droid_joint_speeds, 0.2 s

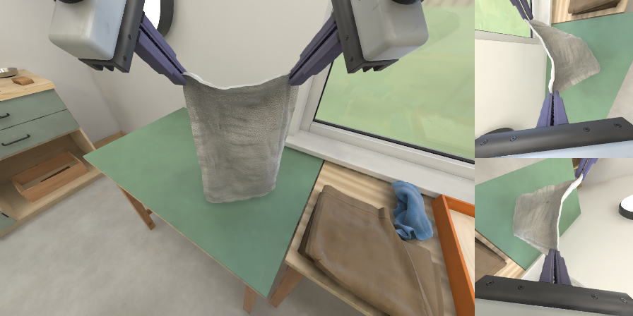R joints 106 36 -58 114 -102 101 -32, 490 -111 438, 68 18 -71, 68 18 71, 3. L joints 118 41 -73 113 -95 91 -30, 490 109 439, 68 -18 -71, -68 18 -71, 3. Torso joints 294. Base. Head 0 41. Camera 154 0 531, 75 0 -66, 0 -100 0

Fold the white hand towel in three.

[0.00, 0.00, 0.00, 0.00, 0.00, 0.00, 0.00, 1.00, 0.00, 0.00, 0.00, 0.00, 0.00, 0.00, 0.00, 1.00, 0.000, 0.000, 0.000, 0.00, 0.00, 0.00]
